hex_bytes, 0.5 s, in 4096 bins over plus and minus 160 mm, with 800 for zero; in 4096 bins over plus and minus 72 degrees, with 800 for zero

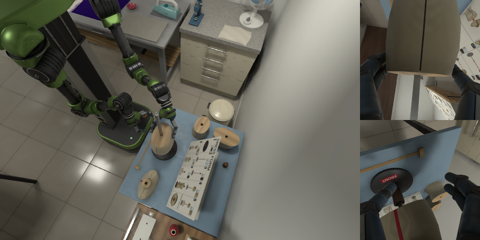R -193 1013 454, 53 83 16, 35 -38 86, 88, tips 0 -53 146, 12 52 146, -12 52 147. L -86 932 359, -23 65 -72, 95 0 -30, 103, tips 0 60 146, 12 -61 147, -12 -59 147. Base. Camera 1921, 1 91 42, 100 -1 0

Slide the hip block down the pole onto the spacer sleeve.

8018048008008008004BF8008008008008008008008008008DB7F98BB8008008002D480097D7F48006BE7F28006DF7F3800800800
